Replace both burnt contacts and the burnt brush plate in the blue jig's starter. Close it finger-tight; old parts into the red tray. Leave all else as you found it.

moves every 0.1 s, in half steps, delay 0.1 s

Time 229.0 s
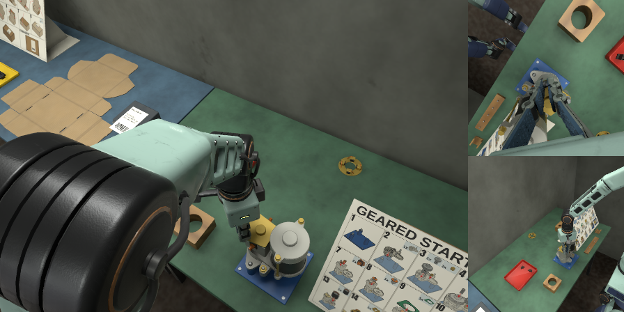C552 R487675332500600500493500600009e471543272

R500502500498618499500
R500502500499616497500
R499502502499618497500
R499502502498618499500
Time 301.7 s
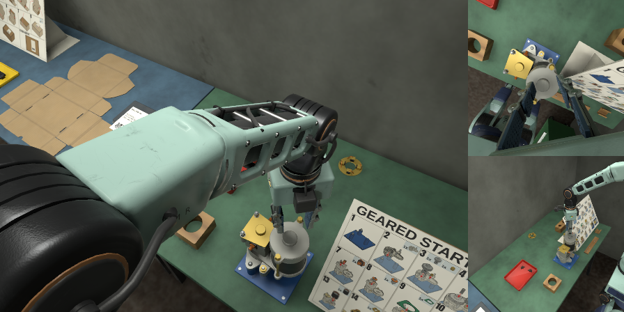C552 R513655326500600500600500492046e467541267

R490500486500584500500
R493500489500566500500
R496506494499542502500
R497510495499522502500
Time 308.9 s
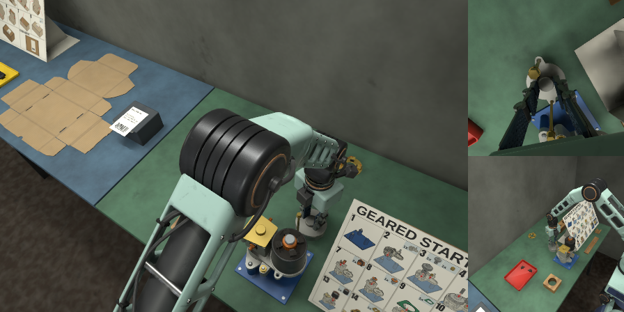C552 R530704353500600500558500418034e492573303

hold
hold
hold
hold
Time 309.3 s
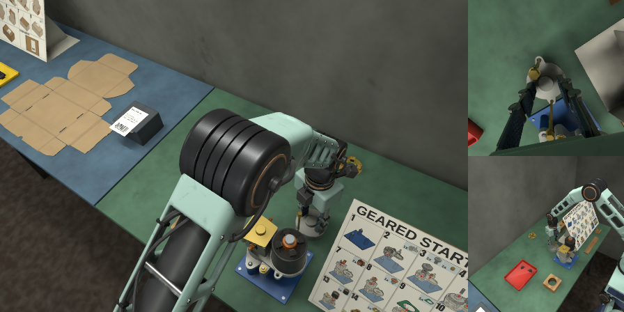C552 R530704353500600500558500418045e492573303

R501484498
R500462500
R500432500
R499408497500502500500
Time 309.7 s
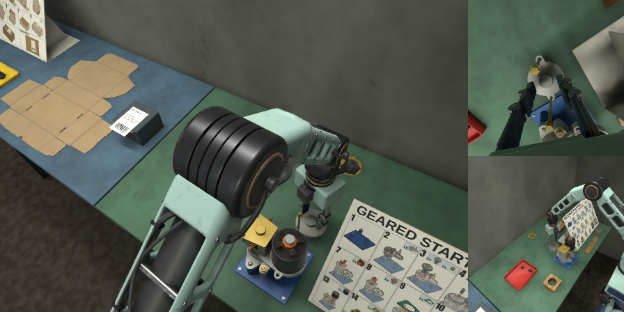C552 R530696353500600500558500418045e490568301

R495394490500506500500
R486390479497512501528
R472392457497522501500
R459398437500532500500
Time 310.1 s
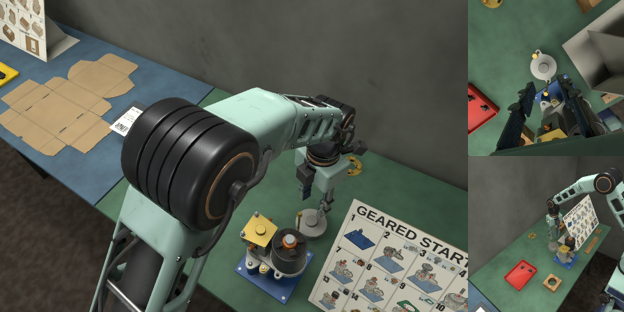C552 R527673348500600500549500413056e481555290

R450414421500536500500
R446434413497538501500
R448466418497532501500
R452490426497526501500
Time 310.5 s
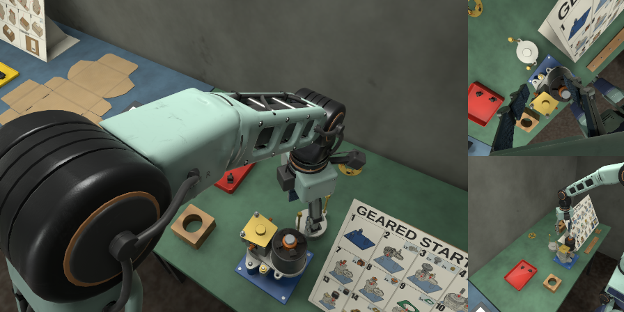C552 R516658331501600501525501403073e467542273

R468508450497516503500
R485518476497508501500
hold
R499506497
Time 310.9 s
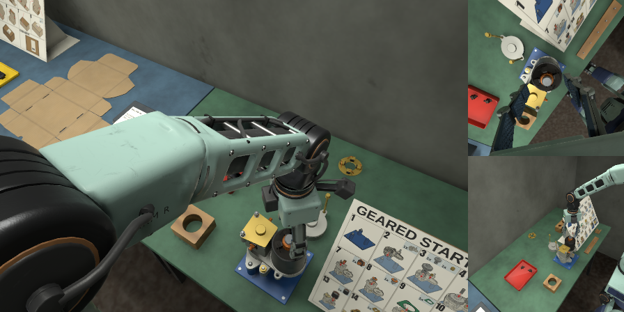C552 R512660324501600500517500402073e464541269

R501500498499500502500
hold
hold
R500510500
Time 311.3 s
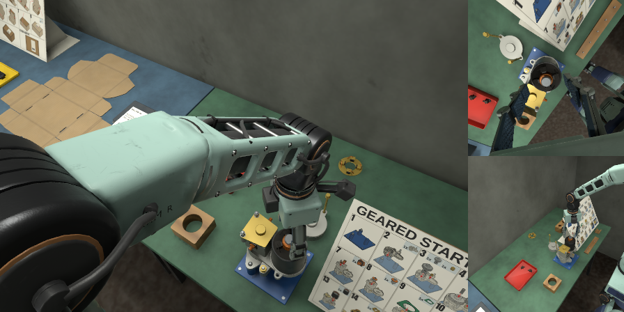C552 R512660323500600500517500401073e464541269

R500520500
R502528501500502500500
R501530503
R500526500
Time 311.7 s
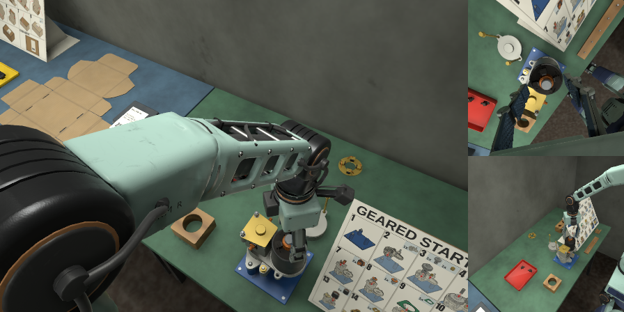C552 R512666324500600500516500401073e466542272

R500520500
R500512500
R500504500
hold
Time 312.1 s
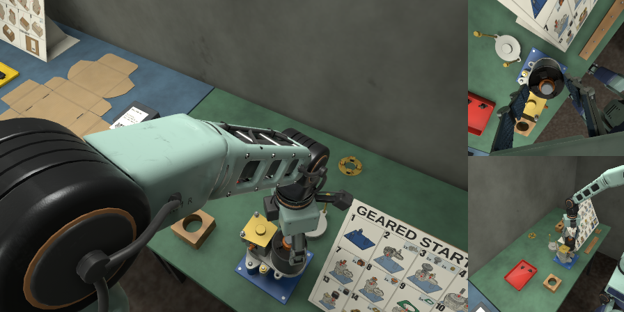C552 R512669324500600500516500401073e467543274

hold
R500500500500500500478
hold
hold
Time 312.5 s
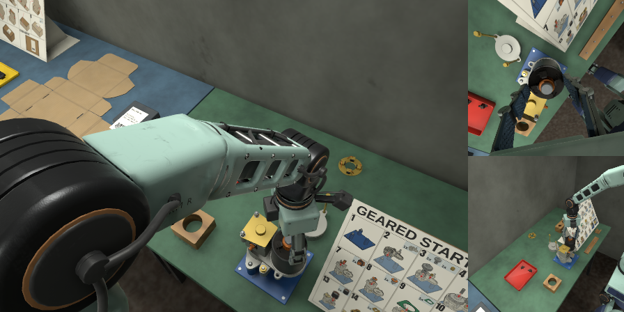C552 R512669324500600500516500401061e467543273

hold
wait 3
R500500500500500500490
hold
hold
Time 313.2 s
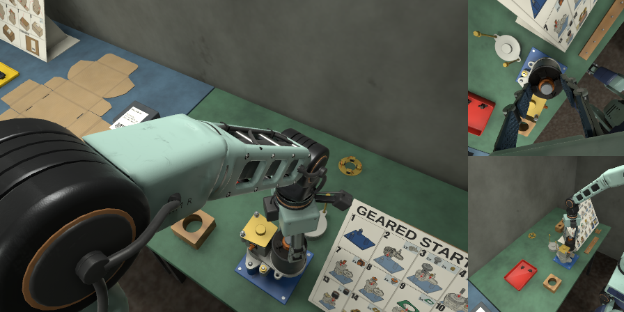C552 R512669324500600500516500401059e467543273

hold
hold
R500490500
R500478500
R500472500
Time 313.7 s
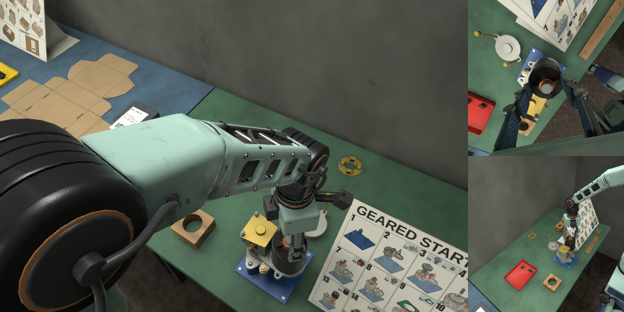C552 R512667324500600500516500401059e467543273

R500470500
R500470500
R499468502
R495468509
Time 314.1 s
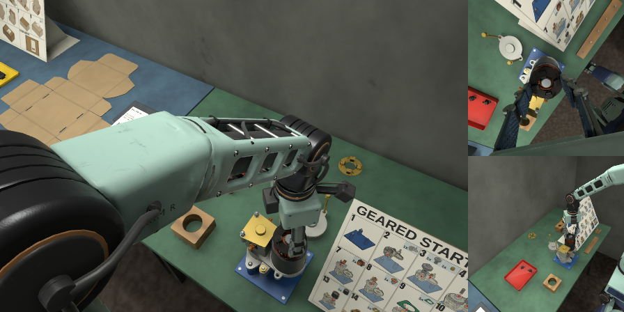C552 R512660324500600500516500401059e464541269

R489470520
R475482545
R460496571
R446502596
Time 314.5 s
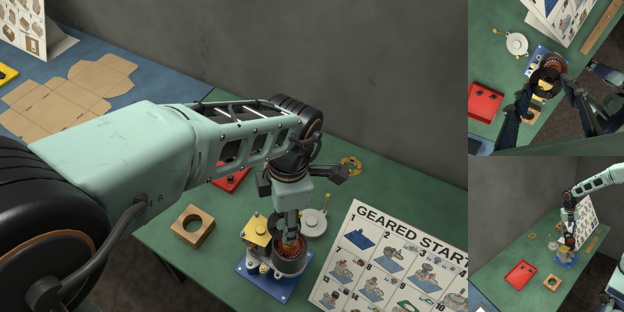C552 R506656333500600500516500401059e463541272

R438502608
R434504613
R435512612
R436528610e504536573
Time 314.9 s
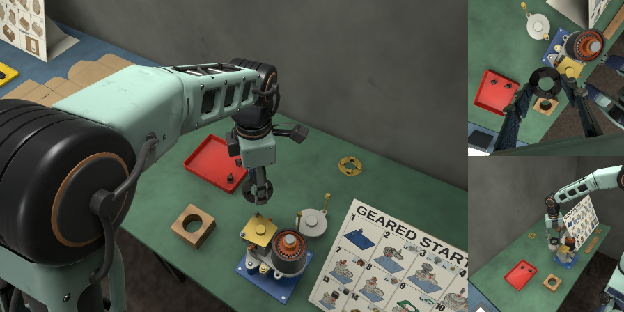C552 R494657354500600499516499401059e463545282

R440544603503500499500e503544575
R446562598
R448576590
R451584587
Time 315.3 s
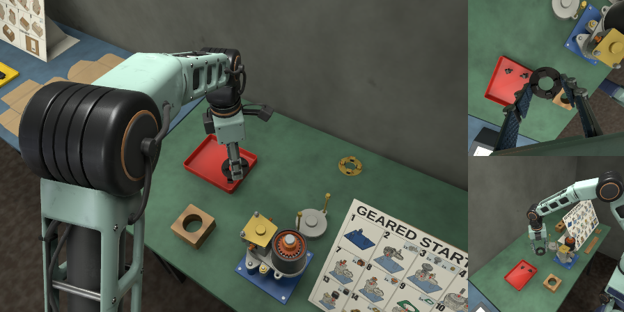C552 R480670378500600499516499401059e463558304

R452586585
R452586585
R452586583
R459576575
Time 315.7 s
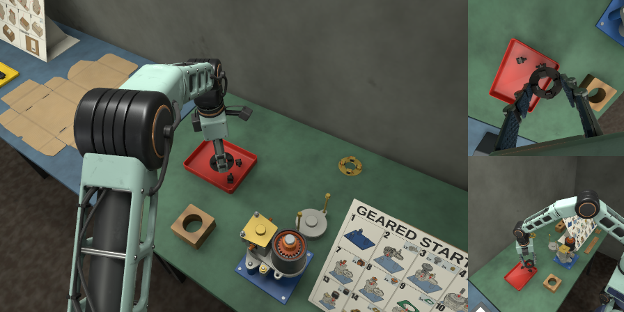C552 R470686394500600499516499401059e460572317

R467566563
R482550538
R495534517
R501516504
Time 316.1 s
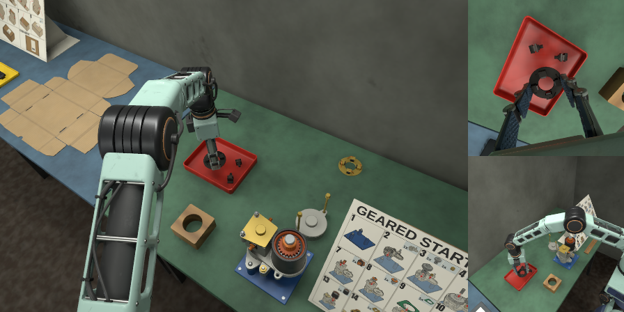C552 R464700406500600500516500401059e457589328

hold
hold
hold
R502514501
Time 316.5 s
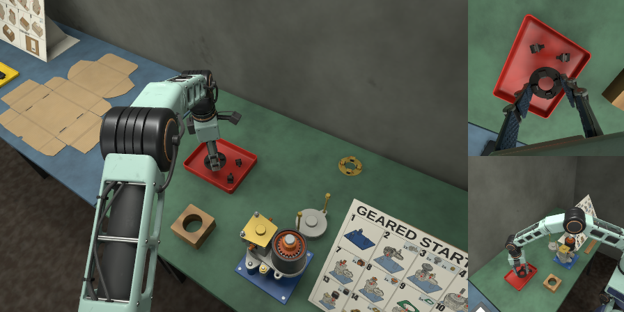C552 R464700406500600500516500401059e457590328

R503528499
R503540499
R502540501
R500532500
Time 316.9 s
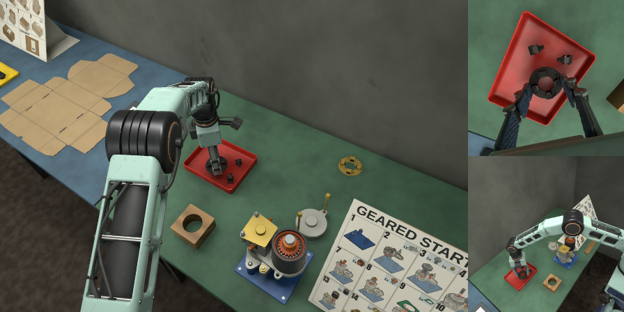C552 R464708406500600500516500401059e457594330

R500518500
R501508498
R500502500
hold
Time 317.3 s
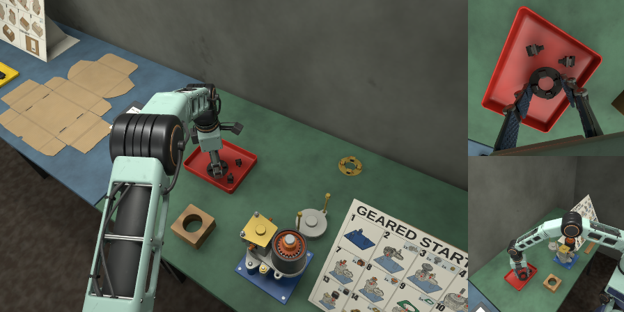C552 R464711406500600500516500401059e458595331

hold
R500502500500500500511
hold
hold
hold
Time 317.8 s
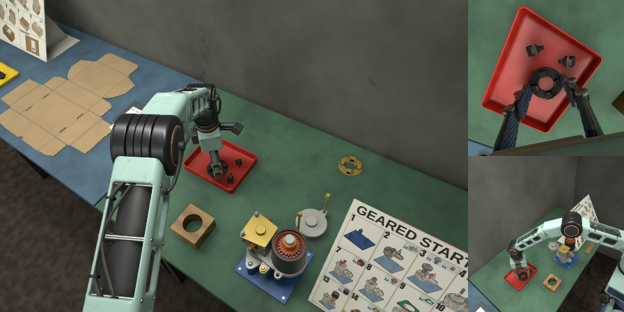C552 R464711406500600500516500401069e458596331

hold
hold
R500484500
R500468500
R509456499500498500500
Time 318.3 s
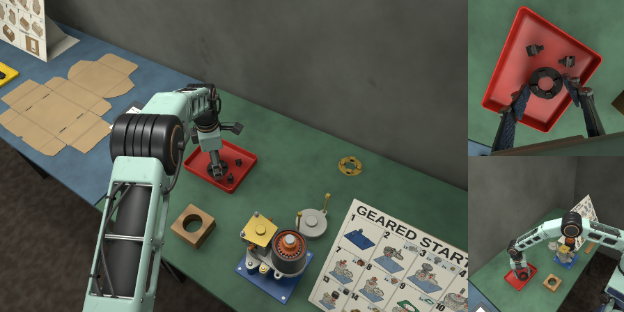C552 R464708406500600500516500401070e457593330

R521450498501494498516
R551440497503484497500
R581434496507476498500
R602436495508470496500
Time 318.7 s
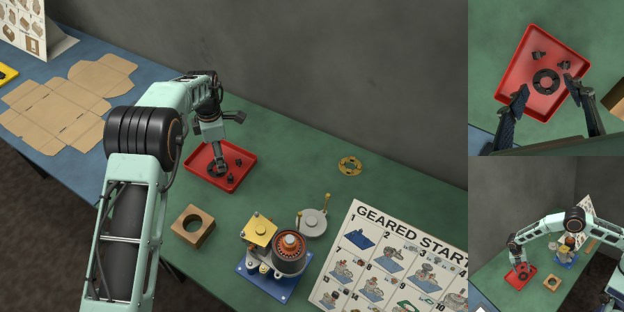C552 R472697406502600503525502403084e462585326

R615440495508468494500
R621452495508468494500
R626468494509466492500
R632484494507466492500
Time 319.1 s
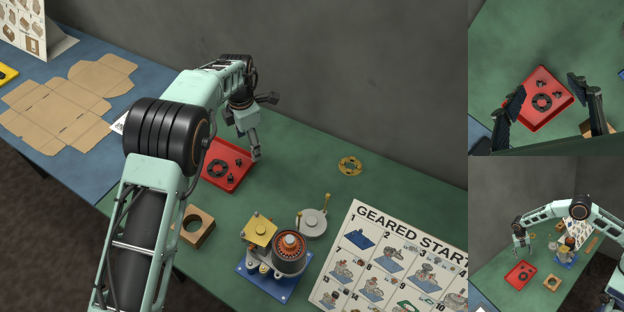C552 R497685404504599510548507412086e475581319

R630496495507468492500
R634502495507468490500
R634506495507468490500
R630518495509468490500
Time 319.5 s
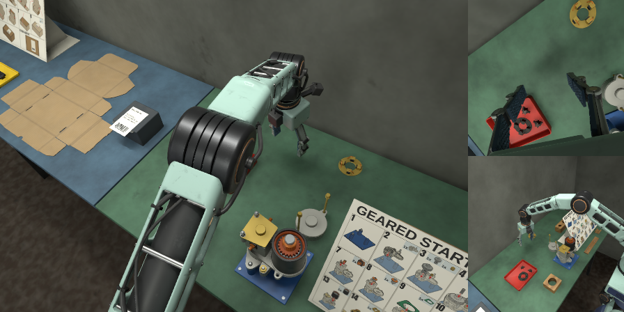C552 R526684403508598516568507427086e489587316

R630534495508468488500
R619550496508470488500
R611560495508470488500
R594560496506474489500
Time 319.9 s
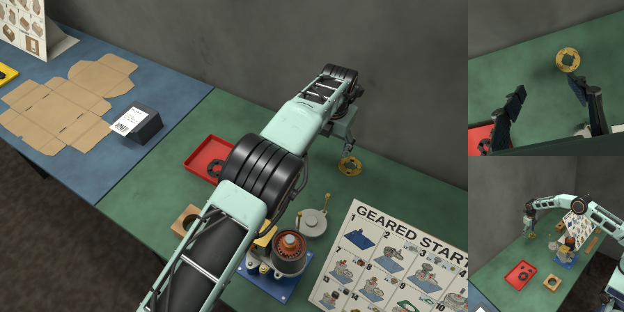C552 R553692402511597524584504446086e503603313

R576552497506478489500
R544540501504488493500
R519530500501496496500
R503516503
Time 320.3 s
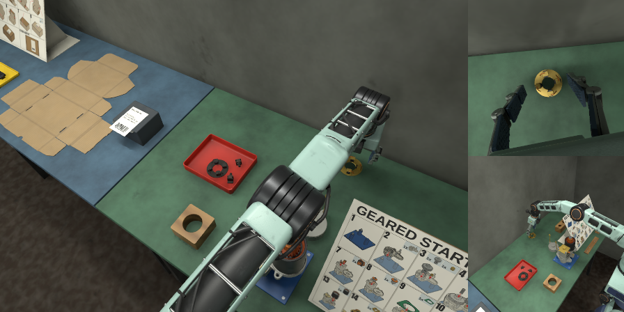C552 R567702401512595528591501458086e507617313

R499506502501500498500
R499500502
hold
hold
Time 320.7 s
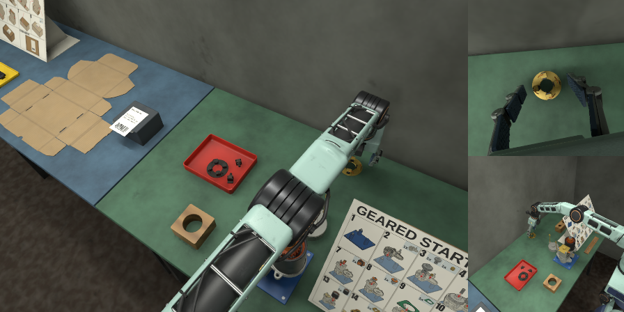C552 R568704401513595528591500458086e507617313

R497508501
R495516503
R495524503
R497524501
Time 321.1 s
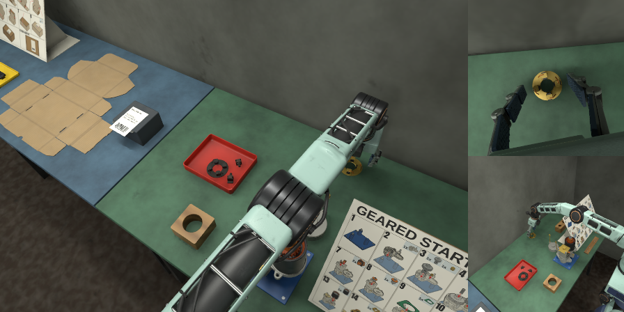C552 R567706402513595528591500458086e507619314

R500522500
R500518500
R500510500
hold
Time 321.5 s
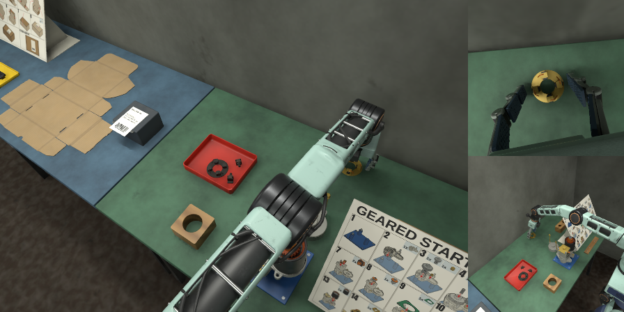C552 R567710402513595528591500458086e507621314

hold
hold
R500500500500500500470
hold
hold
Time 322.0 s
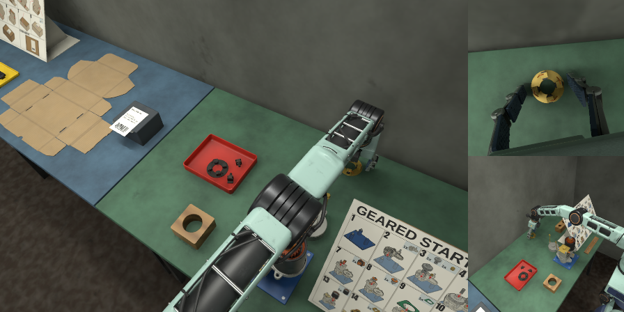C552 R567710402513595528591500458084e507621314

hold
hold
hold
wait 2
R500486500500500500490
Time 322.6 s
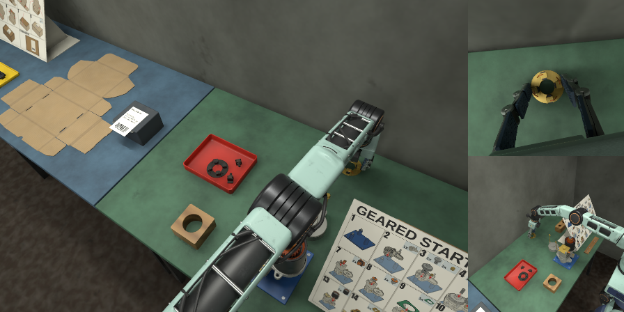C552 R567710402513595528591500458063e507621314

R501468498
R494448487500496500500
R479440472499492502500
R465422453499488502500e508372450
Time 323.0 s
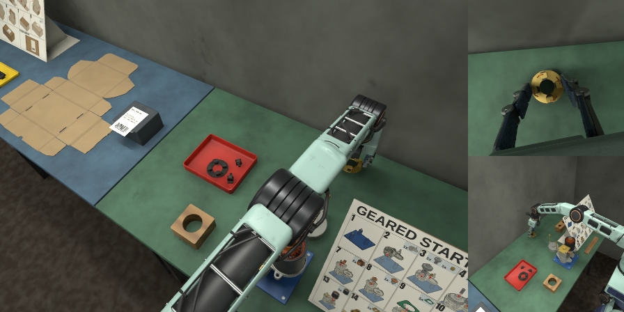C552 R566703400513595528591500460063e508608311

R454408435497484501500
R448400427497480501500
R446400426497480503500
R446400426497480503500
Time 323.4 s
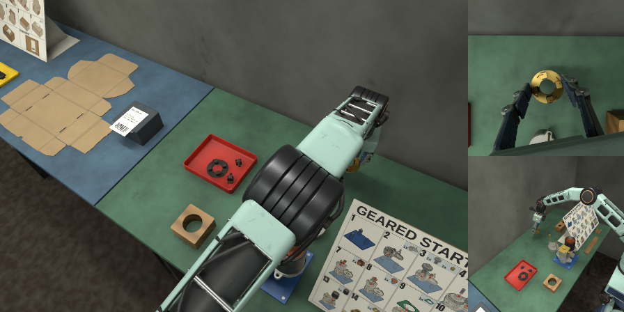C552 R556683386510595530596499471063e505578295

R447400424497480503500
R445402424497480503500
R443406421499478502500
R438424413499478502500
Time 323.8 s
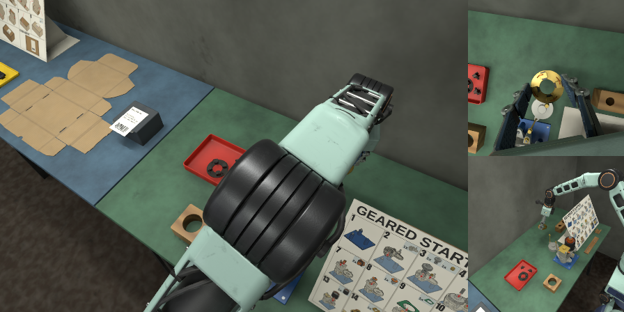C552 R544662370505595530599499485063e496558277

R430448404499478504500
R426474397499480504500
R421494391499480504500
R420506390499478502500
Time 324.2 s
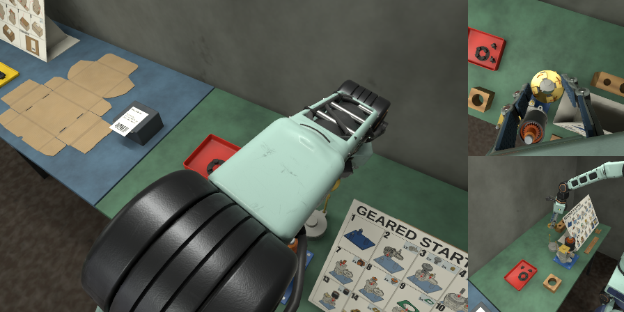C552 R529653348501595531600499500063e482545260

R424514396499480502500
R436514412499484502500
R453514437499486504500
R472518462
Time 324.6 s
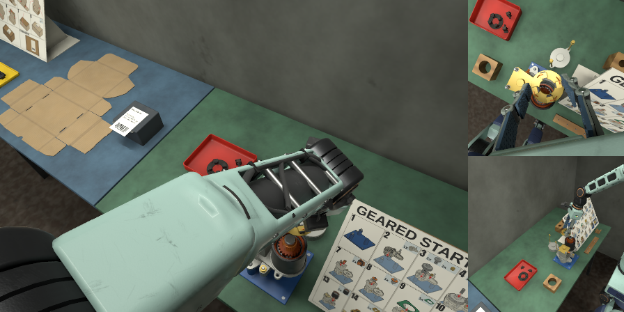C552 R514656327497595531599499513063e466539252

R490522486499496502500
R497514497
hold
hold
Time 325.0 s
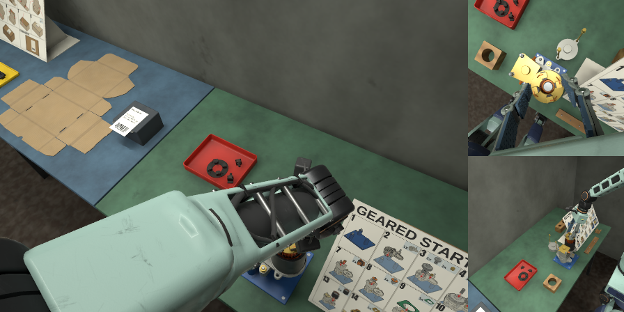C552 R511659324495595530599500516063e467539252

hold
hold
hold
R502508501500502500500
R504514499
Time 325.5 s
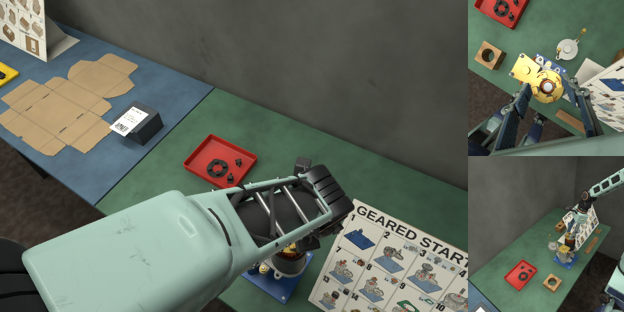C552 R511659324495595530599500516063e467539252

R503516499
R501514498
hold
hold
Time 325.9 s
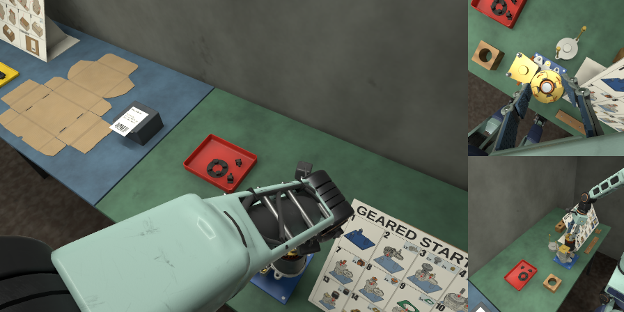C552 R512662324495595530599500516063e470540253

R500500500
hold
hold
R500502500
R500504500
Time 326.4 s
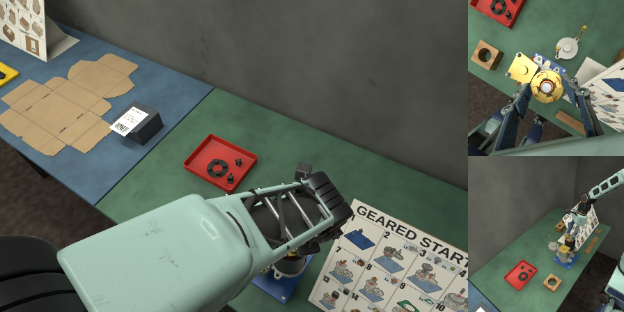C552 R512663324495595530599500516063e470540253

R500508500
R501510498
R500510500
R500510500
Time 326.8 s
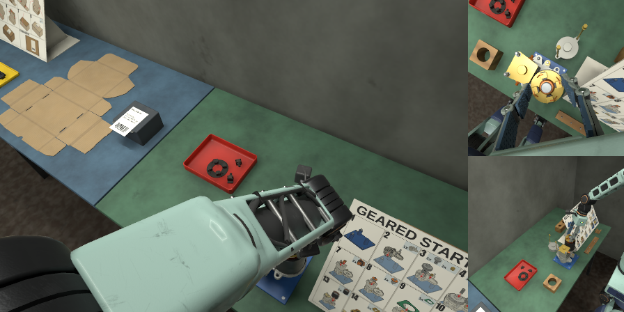C552 R512665323495595530599500516063e471540253

R500510500e514502496
R500510500
R500510500
R500510500
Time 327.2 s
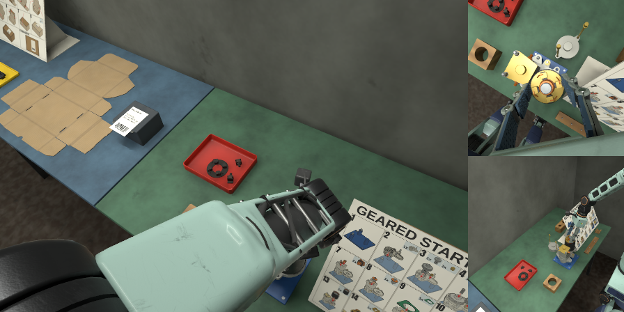C552 R512667323495595530599500516063e475541252

R500508500
R500504500
R500500500
hold
